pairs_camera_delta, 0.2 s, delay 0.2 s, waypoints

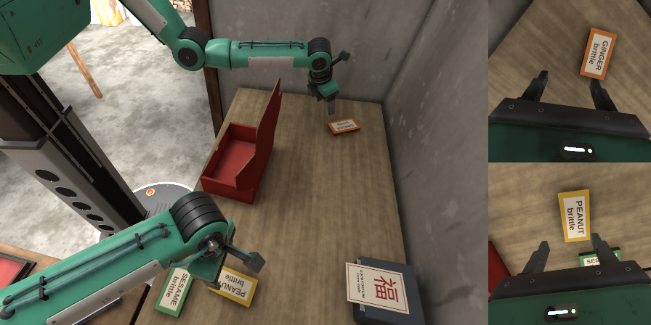R -48 223 529, 10 64 76, -31 75 -59, 73. L 286 -205 859, 36 49 79, 32 73 -60, 73. Base. Camera 633, -3 -63 -78

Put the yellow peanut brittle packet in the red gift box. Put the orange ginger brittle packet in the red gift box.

R: position x=+3 y=+1 z=+1 rotation rx=+0.0 ry=+0.4 rz=-0.3 | L: position x=+3 y=+1 z=+1 | base forward=+35 left=+9 turn_left=-3.7
